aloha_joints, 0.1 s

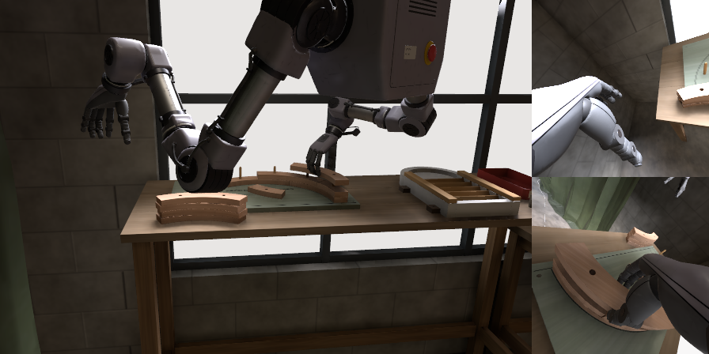R joints 4 41 92 78 -88 -79, 404 -408 81, 1 1 -100, 15 99 1, 45, tips 14 16 124, 23 75 125, 5 75 126, -13 77 121, -33 69 110. L joints 23 15 117 15 -102 7, 530 328 292, 0 0 -100, -100 0 0, 96, tips 15 12 123, 26 -105 124, 5 -106 125, -16 -106 122, -40 -102 103. Torso joints 779. Base. Camera -442 812 493, 65 -70 -29, -73 -68 1
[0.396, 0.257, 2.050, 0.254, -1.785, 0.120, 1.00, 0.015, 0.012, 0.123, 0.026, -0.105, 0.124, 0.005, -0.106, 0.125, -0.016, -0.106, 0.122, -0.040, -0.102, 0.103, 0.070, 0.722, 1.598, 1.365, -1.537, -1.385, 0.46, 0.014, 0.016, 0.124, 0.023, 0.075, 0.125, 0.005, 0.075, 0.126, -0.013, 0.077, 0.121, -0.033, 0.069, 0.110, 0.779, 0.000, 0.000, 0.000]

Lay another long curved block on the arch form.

[0.396, 0.256, 2.049, 0.254, -1.785, 0.120, 1.00, 0.015, 0.012, 0.123, 0.026, -0.105, 0.124, 0.005, -0.106, 0.125, -0.016, -0.106, 0.122, -0.040, -0.102, 0.103, 0.073, 0.712, 1.583, 1.354, -1.537, -1.397, 0.31, 0.016, 0.037, 0.120, 0.022, 0.064, 0.123, 0.005, 0.069, 0.124, -0.013, 0.074, 0.122, -0.033, 0.070, 0.110, 0.779, 0.000, 0.000, 0.000]
